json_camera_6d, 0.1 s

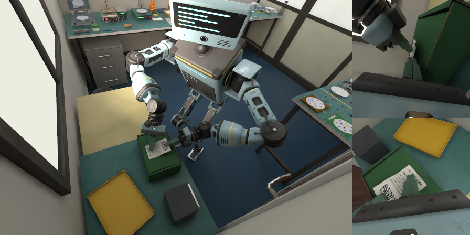R -122 151 819, -15 98 12, -99 -15 -1, 0. L -43 135 837, -93 34 -17, 7 60 80, 0. Base. Camera 828, 9 -65 -75
{"right": {"position": [-0.122, 0.151, 0.819], "rotation": [-0.008, 0.119, -0.993, -0.989, -0.149, -0.010], "gripper": 0.000}, "left": {"position": [-0.043, 0.135, 0.837], "rotation": [-0.371, -0.727, 0.578, 0.068, 0.599, 0.798], "gripper": 0.000}, "base": [0.000, 0.000, 0.000]}

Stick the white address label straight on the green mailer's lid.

{"right": {"position": [-0.124, 0.158, 0.828], "rotation": [-0.005, 0.123, -0.992, -0.988, -0.154, -0.014], "gripper": 0.000}, "left": {"position": [-0.043, 0.135, 0.836], "rotation": [-0.369, -0.728, 0.577, 0.069, 0.598, 0.798], "gripper": 0.002}, "base": [0.000, 0.000, 0.000]}
